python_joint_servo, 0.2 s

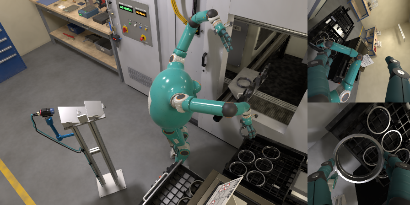R joints 113 61 -122 103 87 -54 142, 506 -274 903, 22 -17 -96, 19 -96 21, 112, tips 0 -65 147, 12 64 148, -12 64 148. L joints 154 61 -79 87 -43 56 -15, 331 -74 1528, 36 -82 -45, -22 -54 81, 126, tips 0 75 145, 12 -74 147, -12 -74 147. Torso joints 480. Base. Camera -66 -1340 2363, -6 70 -72, 100 0 -9
right.servo_j([1.970, 1.069, -2.132, 1.805, 1.523, -0.945, 2.473])
right.gripper.move(0.112)
right.move_thumb(0.000, -0.065, 0.147)
right.move_index(0.012, 0.064, 0.148)
right.move_middle(-0.012, 0.064, 0.148)
left.servo_j([2.692, 1.064, -1.385, 1.513, -0.746, 0.970, -0.258])
left.gripper.move(0.126)
left.move_thumb(0.000, 0.075, 0.145)
left.move_index(0.012, -0.074, 0.147)
left.move_middle(-0.012, -0.074, 0.147)
torso.move(0.480)
base.move(0.000, 0.000, 0.000)

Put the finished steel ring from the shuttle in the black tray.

right.servo_j([1.843, 1.020, -2.119, 1.637, 1.514, -0.819, 2.461])
right.gripper.move(0.098)
right.move_thumb(0.000, -0.026, 0.147)
right.move_index(0.012, 0.034, 0.150)
right.move_middle(-0.012, 0.034, 0.150)
left.servo_j([2.696, 1.065, -1.384, 1.513, -0.746, 0.972, -0.256])
left.move_index(0.012, -0.073, 0.147)
